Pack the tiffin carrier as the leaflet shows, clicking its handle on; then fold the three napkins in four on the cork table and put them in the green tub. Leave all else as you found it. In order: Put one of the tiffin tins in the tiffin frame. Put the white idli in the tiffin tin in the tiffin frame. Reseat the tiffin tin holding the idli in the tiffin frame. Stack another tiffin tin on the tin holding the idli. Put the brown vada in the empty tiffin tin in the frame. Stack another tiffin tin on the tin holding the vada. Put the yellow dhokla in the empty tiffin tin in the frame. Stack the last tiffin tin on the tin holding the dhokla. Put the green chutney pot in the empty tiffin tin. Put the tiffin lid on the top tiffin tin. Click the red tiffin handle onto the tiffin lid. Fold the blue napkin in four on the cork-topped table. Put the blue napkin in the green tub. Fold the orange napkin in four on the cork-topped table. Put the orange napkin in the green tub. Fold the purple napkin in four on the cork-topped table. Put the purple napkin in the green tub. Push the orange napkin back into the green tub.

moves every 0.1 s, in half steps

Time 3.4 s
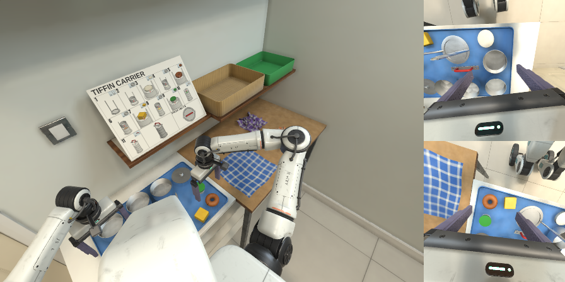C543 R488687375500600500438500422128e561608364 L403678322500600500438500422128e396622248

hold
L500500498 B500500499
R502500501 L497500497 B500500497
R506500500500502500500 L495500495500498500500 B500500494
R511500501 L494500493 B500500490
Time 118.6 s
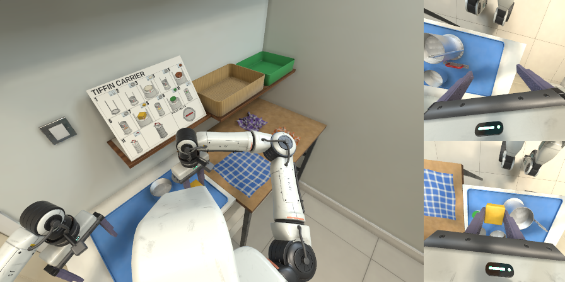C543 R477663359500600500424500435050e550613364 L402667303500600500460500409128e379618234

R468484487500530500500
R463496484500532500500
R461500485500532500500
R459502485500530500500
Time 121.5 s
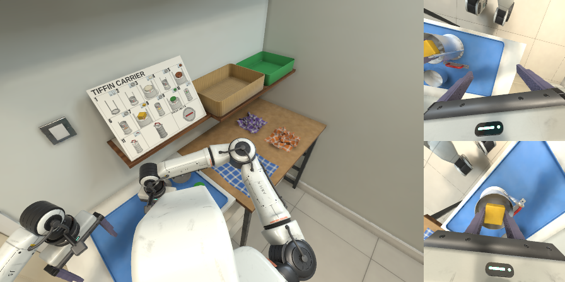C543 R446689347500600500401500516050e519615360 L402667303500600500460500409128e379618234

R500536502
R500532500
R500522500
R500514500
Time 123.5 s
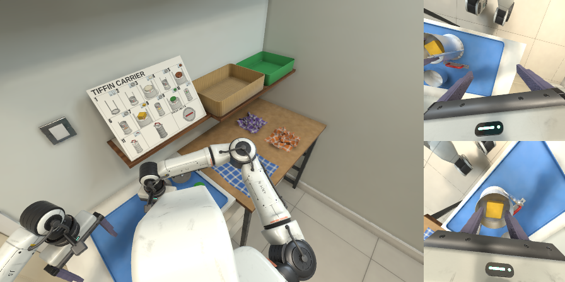C543 R446685347500600500401500516062e520613360 L402667303500600500460500409128e379618234

R500410500
R500412500
R499418504500498500506
R501442520504490499500
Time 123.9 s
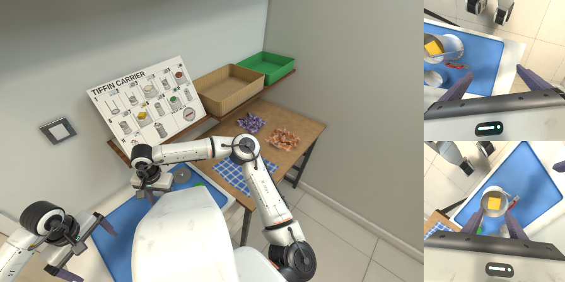C543 R446665347499600500401499515062e520606356 L402667303500600500460500409128e379618234

R505470536508480500514
R504490549511474501500
R504498557513472501515
R504502557513470501500
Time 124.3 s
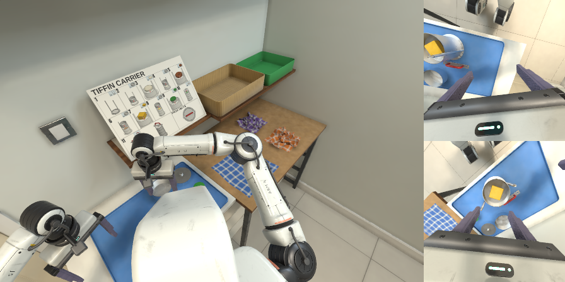C543 R447661357498600507400498497083e522606357 L402667303500600500460500409128e379618234

R503502555513470501508
R503500555513470503500
R503500555513470503508e520500507
R503502555511472501500
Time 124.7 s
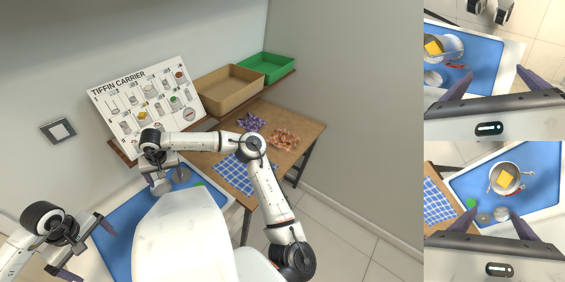C543 R448661370494599516404498473099e526607359 L402667303500600500460500409128e379618234

R503504553511472501507
R497516546511470503500
R492528535511470503506
R485544524507470504500
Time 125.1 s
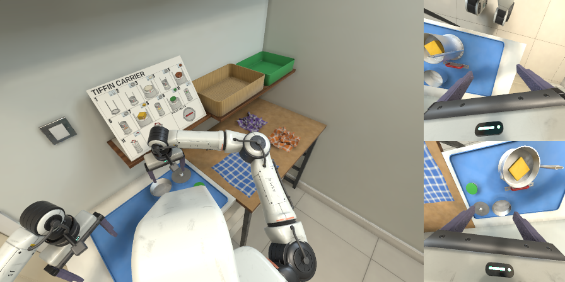C543 R447665380488597522412500452112e530610361 L402667303500600500460500409128e379618234

R482556517505470505506
R481560515505470505500
R479560514505468505507
R478560512505468505500
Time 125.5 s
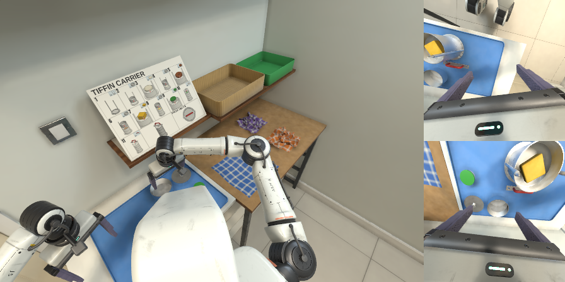C543 R443678383479595521427499432125e532618365 L402667303500600500460501409128e379618234

R479560514505470505503
R473562517505476503500
R467566518503484503500
R464564519e469528500
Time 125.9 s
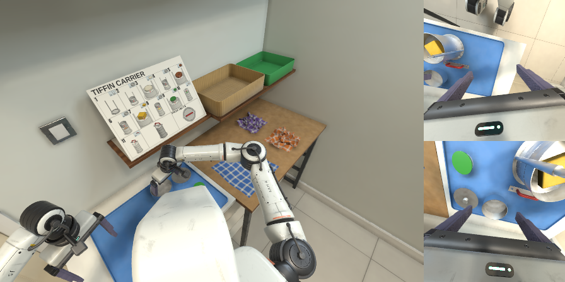C543 R437692387473594520441500419128e530626367 L402667303500600500460500409128e379618234

R466558521
R473542515502500500500
R482526511
R491510506
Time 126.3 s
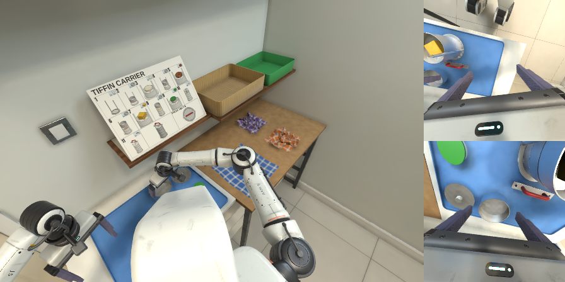C543 R431702391473594520441500419128e523631366 L402667303500600500460500409128e379618234

R498502500
hold
R500500500
hold
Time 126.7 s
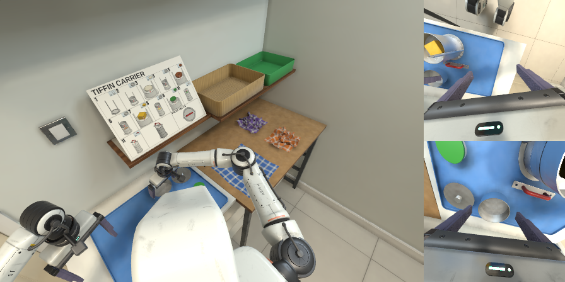C543 R430702391473594520441500419128e523631366 L402667303500600500460500409128e379618234

R497506503
R493512504
R487522507
R484528510
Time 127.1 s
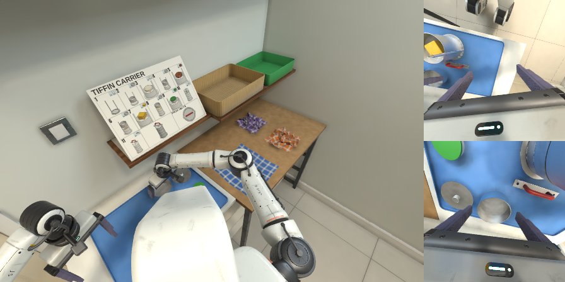C543 R428706392473594520441500419128e521633365 L402667303500600500460500409128e379618234

R483532513
R483534513
R486534510
R490530509
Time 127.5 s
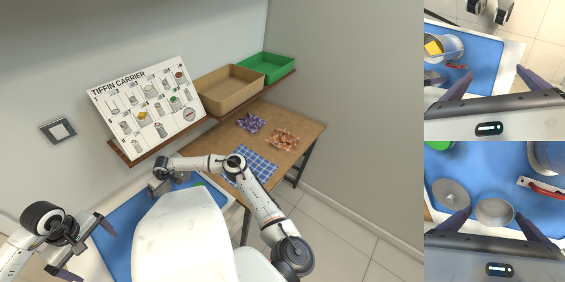C543 R425713394473594520441500419128e516637364 L402667303500600500460500409128e379618234

R491522506
R495514503
R499506502
hold
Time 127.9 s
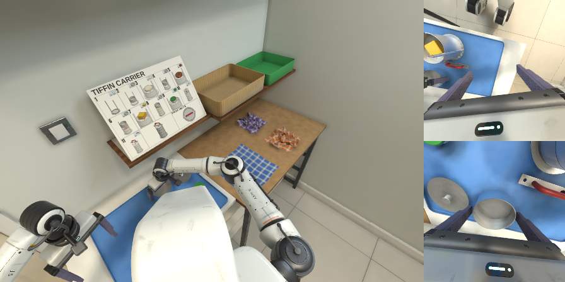C543 R424716395473594520441500419128e514640363 L402667303500600500460500409128e379618234

R500500500
hold
R500500500500500500495
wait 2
R500500500500500500495
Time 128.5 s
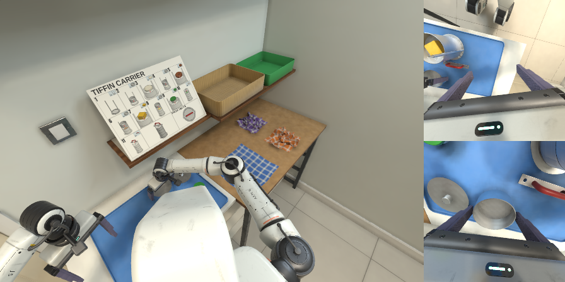C543 R424716395473594520441500419123e514640363 L402667303500600500460500409128e379618234

hold
R500500500500500500495
hold
R500500500500500500495
hold
R500500500500500500495
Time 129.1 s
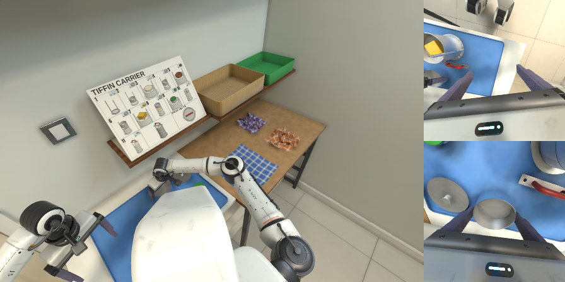C543 R424716395473594520441500419112e514640363 L402667303500600500460500409128e379618234

R500500500500500500504
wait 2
R503486497
R509468494
R522452488
